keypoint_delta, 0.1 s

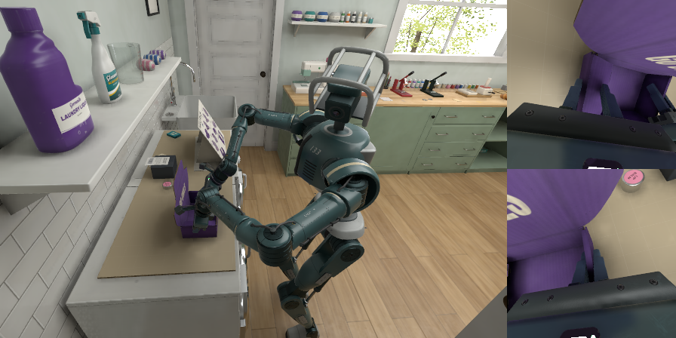R -224 771 920, -67 74 -6, -7 1 100, 9. L -193 744 715, -32 91 27, -6 -30 95, 35. Base. Camera 1671, 2 55 83, 100 -4 0

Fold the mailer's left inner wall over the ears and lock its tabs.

R500506500500500509501500491 L506507511479504472479492477 B500500500
